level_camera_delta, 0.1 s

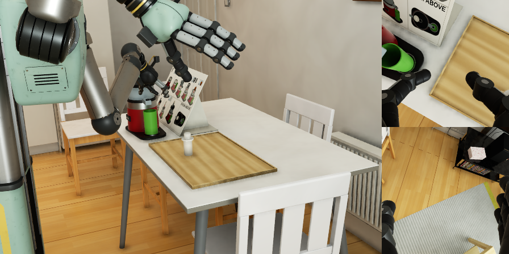R 21 153 878, 66 74 12, 56 -38 -74, 126, tips 0 -75 145, 23 74 147, 0 74 147, -23 74 147. L -150 451 1953, 40 81 44, 73 1 -69, 44, tips 0 36 145, 23 -102 130, 0 -26 146, -23 -99 132. Base. Camera 680, -1 30 96, 100 5 0

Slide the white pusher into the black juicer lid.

R500500500500500500500 L524515459500499500501t500498500i500498499m500499501r500496496 B500500500
